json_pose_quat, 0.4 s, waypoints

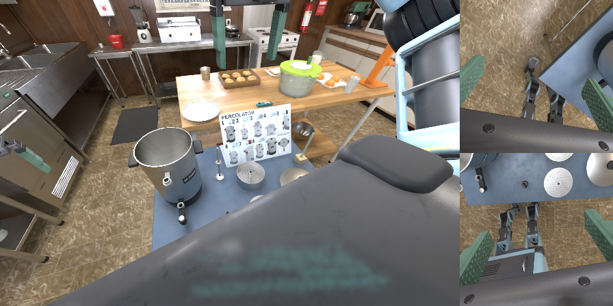R 375 -219 626, 0 0 -100, -2 -100 0, 102. L 486 332 410, -1 0 -100, 31 -95 0, 110. Base. Head -27 47. Camera 88 -35 718, 60 -30 -74, -45 -89 0
{"right": {"position": [0.375, -0.219, 0.626], "rotation": [0.001, 1.000, -0.009, 0.000], "gripper": 0.102}, "left": {"position": [0.486, 0.332, 0.410], "rotation": [0.001, 0.988, 0.155, -0.008], "gripper": 0.110}, "base": [0.000, 0.000, 0.000], "head": [-0.467, 0.828]}

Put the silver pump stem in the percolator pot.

{"right": {"position": [0.406, -0.219, 0.562], "rotation": [0.001, 0.983, -0.182, 0.000], "gripper": 0.059}, "left": {"position": [0.485, 0.331, 0.411]}}
